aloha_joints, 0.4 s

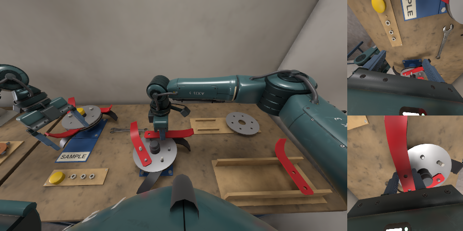R joints 92 3 -97 85 -88 83 -13, 422 68 133, 0 1 -100, -100 -9 0, 36. L joints 109 86 -107 108 -69 90 -87, 353 379 188, -11 -31 -94, 95 -33 0, 98. Torso joints 444. Base. Camera 112 5 527, 73 4 -69, 6 -100 0
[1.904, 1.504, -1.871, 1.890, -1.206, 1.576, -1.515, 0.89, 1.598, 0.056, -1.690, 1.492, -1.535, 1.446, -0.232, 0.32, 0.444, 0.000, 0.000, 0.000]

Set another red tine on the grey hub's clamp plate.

[1.904, 1.504, -1.871, 1.890, -1.206, 1.576, -1.515, 0.89, 1.595, 0.062, -1.693, 1.502, -1.539, 1.443, -0.218, 0.00, 0.444, 0.000, 0.000, 0.000]
